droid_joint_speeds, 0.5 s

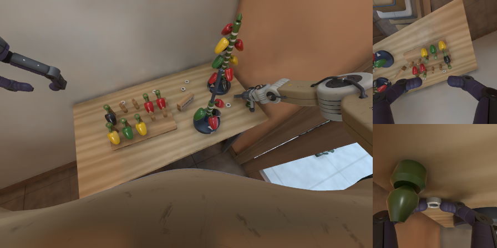R joints 66 28 -122 48 -11 -9 30, 577 -366 783, 59 0 -81, 0 100 0, 18, tips 0 -20 130, 0 15 130. L joints 155 45 -111 134 -78 41 84, 287 280 1217, 16 -1 -99, 3 100 0, 39, tips 0 28 130, 0 -28 131. Torso joints 587. Base. Camera 80 -4 1436, 45 -3 -89, -6 -100 0

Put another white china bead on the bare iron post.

[0.26, 0.18, 0.04, 0.43, -0.24, -0.11, 0.01, 0.98, 0.000, 0.000, 0.000, 0.000, 0.000, 0.000, 0.00, 0.00, 0.00, 0.00, 0.00, 0.00, 0.00, 0.68, 0.000, 0.000, 0.000, 0.000, 0.000, 0.000, 0.000, 0.000, 0.000, 0.000]
